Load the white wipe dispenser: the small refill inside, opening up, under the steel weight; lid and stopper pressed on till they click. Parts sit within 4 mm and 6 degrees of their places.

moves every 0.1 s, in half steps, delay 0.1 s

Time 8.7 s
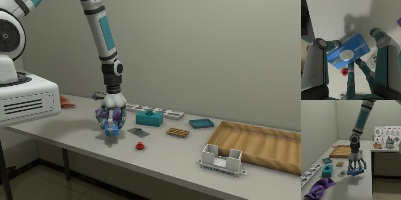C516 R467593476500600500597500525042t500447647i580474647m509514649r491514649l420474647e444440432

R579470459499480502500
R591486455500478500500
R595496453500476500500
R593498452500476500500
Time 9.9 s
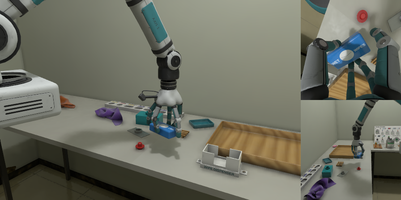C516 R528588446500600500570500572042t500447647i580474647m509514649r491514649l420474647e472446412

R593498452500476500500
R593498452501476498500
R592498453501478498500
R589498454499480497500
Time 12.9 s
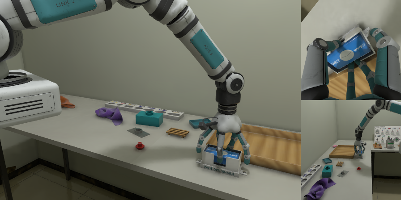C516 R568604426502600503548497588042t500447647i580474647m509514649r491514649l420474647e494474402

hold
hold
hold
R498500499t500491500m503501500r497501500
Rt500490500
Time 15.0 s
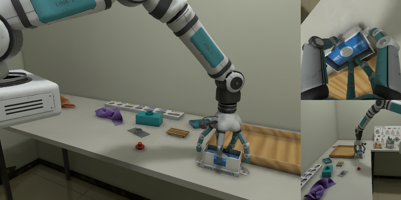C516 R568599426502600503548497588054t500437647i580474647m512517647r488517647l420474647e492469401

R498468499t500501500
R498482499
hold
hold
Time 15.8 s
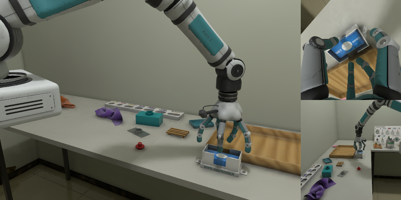C516 R567588427504600504548495588070t500443647i575475647m521529647r479529647l424475647e490463401

R461460530503500483500t500511500i490503499l510503499
R452470541507500474500t500512500i490503500l510503500
R446484542512500470500t500512500i490503500l510503500
R444494541515500467500t500505500i490504500l511504500
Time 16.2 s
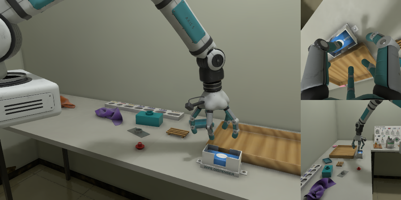C516 R557583436524597510545480587067t500457647i564479647m524533647r476533647l436479647e480449403

R448498539518500467500t500504500i489504500l511504500
R449500537520500468500t500502500i489504500l511504500
R451500538522500469500i489503500l511503500
R451500538522500469500i489504500l511503500
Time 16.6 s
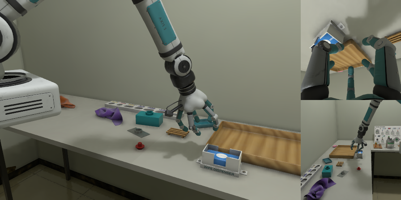C516 R547583445546586524538457582065t500460647i551483647m524533647r476533647l449483647e472442406

R450498540524498468500i489504500l511504500
R451500538525496471500i489504500l511504500
R451502538527496472500t500503499i497501499m497496498r503495498l503501499
R450500540526496476500t500499500i499500500m500500499r500500499l501500500
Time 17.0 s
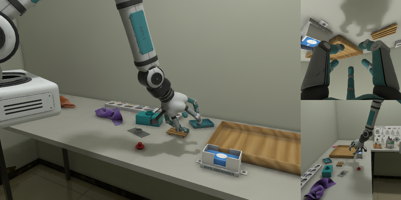C516 R536583454562568539524436573062t500461646i542487646m523531646r477531646l458487646e470444411

R449498541526496481500t500499500i498500500l502501500
R448500543522496490500i496501500l504501500
R447500545517494499500m501501501
R448498546509494508500
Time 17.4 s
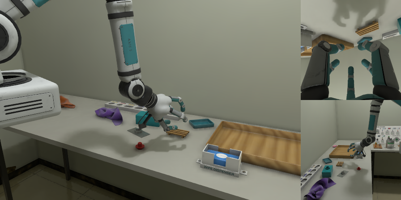C516 R525583465564558550519425563065t500459646i539487646m524533646r476533646l461487646e469447419

R449498544502494515500
R451496542495494523500
R452496543487494529500
R455494543483496532500
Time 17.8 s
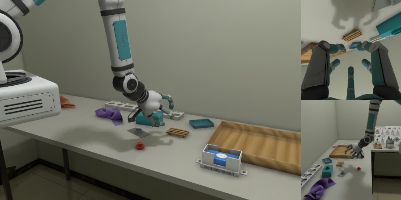C516 R515583474552569550528431567065t500459646i538488646m524533647r476533646l462487646e461442422

R456496541480498532500
R456496541480498532500
R456496541478498531500
R457496539477498530500
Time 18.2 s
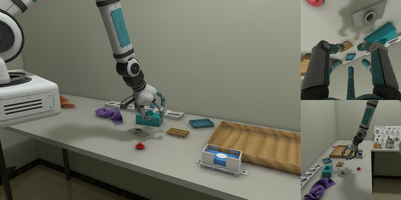C516 R505583483533586538541451577065t500459646i538488646m524533647r476533646l462487646e454439423

R456496541475498529500
R453502542472498527500
R453510542470498526500
R459528536471500524500
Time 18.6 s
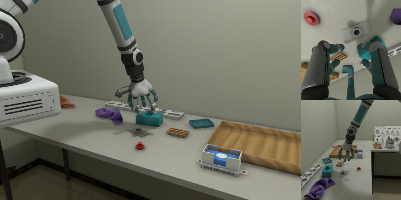C516 R495585492514597519548477585065t500459646i538488646m524533647r476533646l462487646e451442430

R467542531472500523500
R476556520477500519500
R487560511485500512500
R493550503492500505500
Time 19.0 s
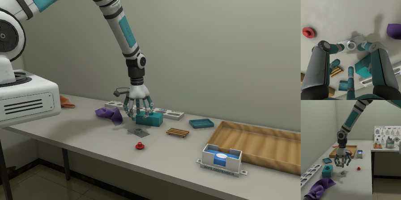C516 R489596497501600501550499587065t500459646i538488646m524533647r476533646l462487646e454455440

R498534499
R499516497500500500500
hold
hold
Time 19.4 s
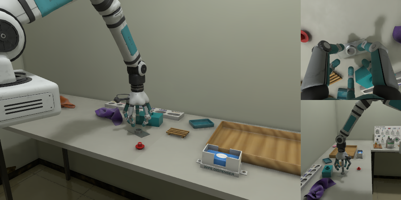C516 R489601497500600500550500587065t500459646i538488646m524533647r476533646l462487646e455459442

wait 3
R500498496
hold
R502498497
hold
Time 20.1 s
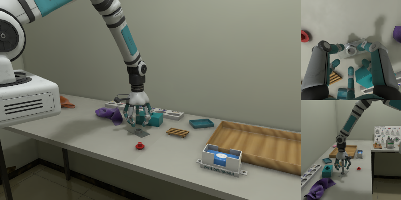C516 R489601497500600500550500587065t500459646i538488646m524533647r476533646l462487646e455459442

hold
R498512496t500501500i499500500m498498499r500499500l501501500
R497526498t500505500i496501500m496496499r502497500l504502500
R497534498m497496500
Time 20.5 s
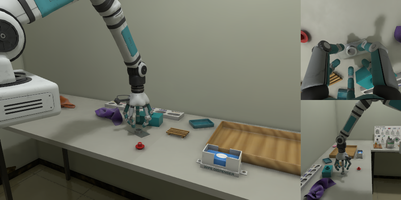C516 R489605497500600500550500587061t500462646i537488646m522531646r477532646l463488646e455461443

R499534497t500505500i496502500m497497500r502497500l504501500
R499528497t500505500i496502500m498497500r502497500l504501500
R501520498t500504500i496502500m497496500r502497500l504501500
R499510497t500504500i496501500r502497500l504501500
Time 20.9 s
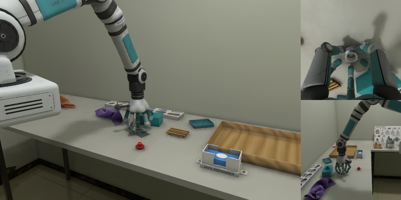C516 R489611497500600500550500587051t500468646i532490646m519527646r479528646l468490646e457466445

Rt500504500i496501500m498496500r502497500l504501500
Rt500504500i496501500m498496500r502497500l504501500
Rt500504500i496501500m497496500r502497500l504501500
Rt500504500i496501500m497497500r502497500l504502500
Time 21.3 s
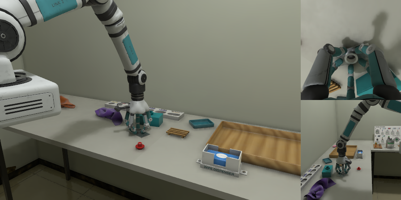C516 R489611497500600500550500587042t500472646i528491646m517523646r482525646l472491646e457466445

Rt500504500i495501500m497496500r502497500l504502500
Rt500504500i496501500m497496500r502497500l504502500
Rt500504500i495502500m497496500r502497500l505501500
Rt500500501i495502500m501500500r502497501l505501500
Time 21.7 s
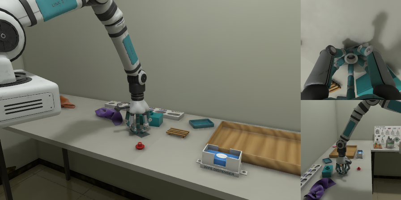C516 R489611497500600500550500587036t500476647i524492647m515521647r484522646l476493647e457466445

Rt500499500i500501500r502497501l501500500
Ri500500499m501500499r503497500
Rr504495499l500500499
R499496497t500504499i494502498m497496498r503496498l506502498
R499484497t500510496i486505494m492489494r507490494l514504494
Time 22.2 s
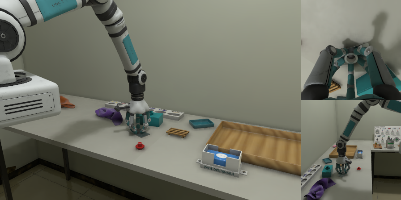C516 R489611496500600500550500587033t500475647i524492647m515521646r486519647l477493647e457466445

R499466497t500515493i478507489m488483490r512484489l520506489
R501446498t500515492i477508488m487482489r513482488l521507488
R502430497
R513420487i478508488
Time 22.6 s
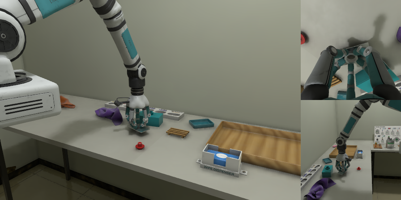C516 R489599496500600500550500587031t500477646i522492647m514520646r487518646l478494646e455459442

R528422470499498502500
R549446450499494502500
R567474433500492500500
R575490424500490500500
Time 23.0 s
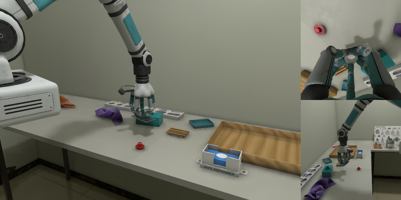C516 R499590487500600500546500589031t500477646i522492647m514520646r487518646l478494646e458450433

R578496423500488500500
R578498423500488500500
R576498422500490500500
R576496422500490500500
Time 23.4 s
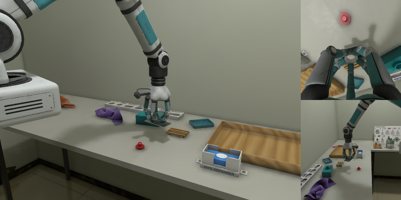C516 R516589470499600500539500592031t500477646i522492647m514520646r487518646l478494646e467450425

R578496423500488500500
R578498423499488497500
R577498425499490497500
R575496424500490500500
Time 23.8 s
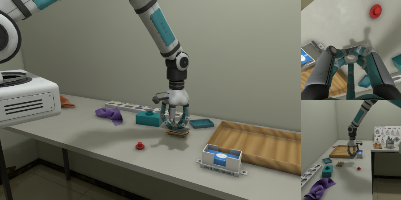C516 R535589452500600500530500595031t500477646i522492647m514520646r487518646l478494646e475452416

R578496423500490500500
R576498422498488499500
R575498424498488499500
R573496427501490498500i478509487m489483490r512483489l521505489
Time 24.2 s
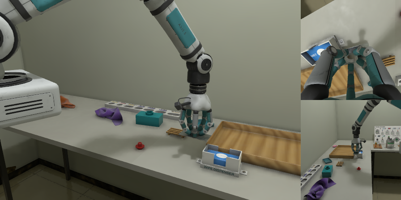C516 R550589437499600500522500598031t500477646i522492647m514520646r487518646l478494646e483456407

R571498431501492498500
R561500439
R546504451498498499500
R532510468
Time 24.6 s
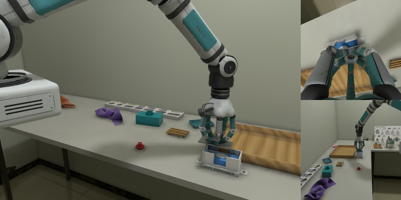C516 R564590423500600500518500598031t500477646i523493647m513520646r486518646l478493646e489462400

R518512483
R505508491
R499500497m490482489r513484489l521506488
hold
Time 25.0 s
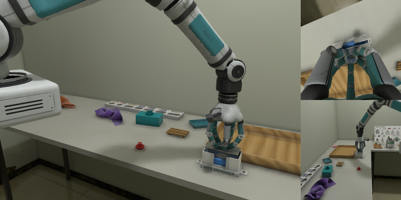C516 R566592422500600500518500598031t500477646i523493647m514520646r487518646l478493646e491464399

hold
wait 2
R497498501
R496498502
hold
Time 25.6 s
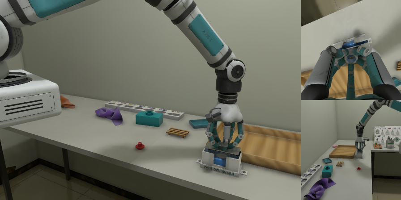C516 R566593422500600500518500598031t500477646i523493647m514520646r487519646l478493646e491464400

R498496499
hold
R498498499
R500504500500498500500
R500510500498498499500i477509486l520507488
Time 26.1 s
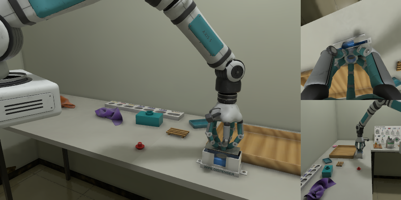C516 R566593422500600500518500598031t500477646i523493647m514520646r487519646l478493646e491465400

R498514499
R498514499
R498514499
R498516499
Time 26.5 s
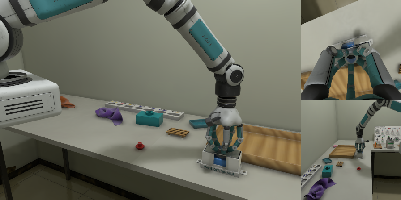C516 R566597422500600499517501598031t500477646i523493647m514520646r487519646l478494646e492467400

R498516499
R498512499
hold
R498498499l521505489
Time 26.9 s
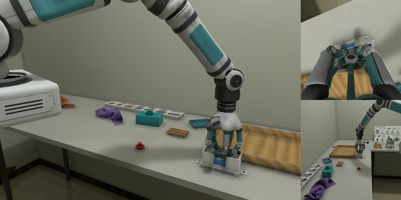C516 R566600422500600499517501598031t500477646i522493647m514519646r487519646l478494646e493469400

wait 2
Rt500507497i488505494m495491495r506491495l511503495
Rt500501500i499500500m500499500r501500500l500501500
R498494499t500499500i501500500m500501500r500501500
R498490499l499500500
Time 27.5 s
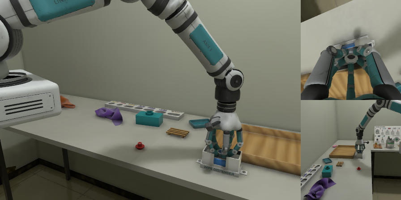C516 R566600422500600499517501598034t500476647i524492647m515521647r486520647l477494647e493469400

R498478499t500499499i500500499m500500499r500500499
R496464502i500500499m500500499r499500499l499500499
R491448511502500497500t500495500i505498500m503503500r497504500l495498500
R485440521504500493500t500491500i508497500m506507500r494507500l492496500
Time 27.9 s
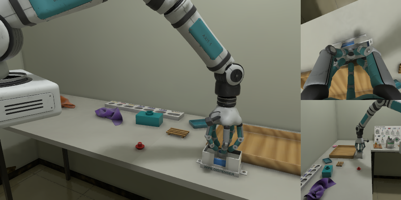C516 R565593423501600500517500598036t500474646i525492646m515521646r485521646l476493646e490464400

R474444535508500484500t500488500i511496500m507509500r493509500l489495500
R462458550511500474500t500488500i511496500m508510500r492510500l488495500
R458476557514498469500t500490500i510497500m506509500r494509500l490496500
R460490553515498467500m504505500
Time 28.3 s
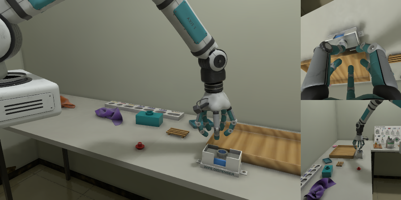C516 R558584435522597509515488598065t500459646i538487647m524533646r477532646l462488646e480450402

R463498552518500467500m502503500
R464498551519500469500
R470498541517500475500l499500500
R479498527512500481500
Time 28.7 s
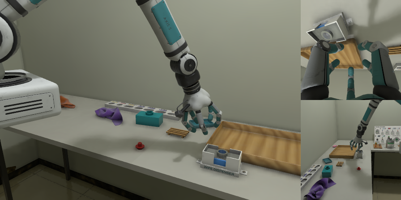C516 R552583445540590520512474596069t500458646i540487647m525534646r476534646l460487646e474444406

R482500522509498485500
R482500526511498486500
R476500535516498482500
R468500544521498478500
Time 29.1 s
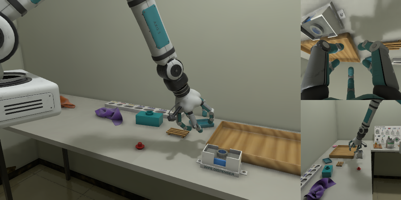C516 R549583451550582528507464593069t500458646i540487647m525535646r475534646l460487646e472444409

R462500550525498475500
R463500552526496473500
R462500554526496476500
R461500556525496482500
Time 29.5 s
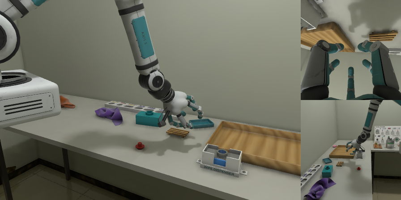C516 R540583465564563544496445584069t500458646i540487647m525535646r475534646l460487646e471447416

R462500559520494491500
R463500560514494499500
R463496560508494510500
R462496559501494517500
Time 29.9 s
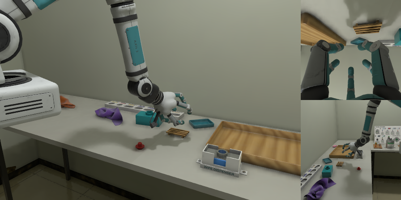C516 R531583479560560552494438578069t500458646i540487647m525535646r475534646l460487646e468450423

R463496560494494522500
R466496559487494529500
R467496557481496531500
R469496554478496531500
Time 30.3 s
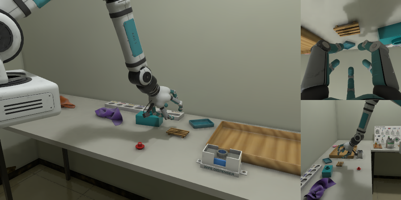C516 R523584492544577546503447585069t500458646i540487647m525535646r475534646l460487646e462447426

R468494556478496531500
R469494554478498529500
R467496555476498528500
R465498556473498528500
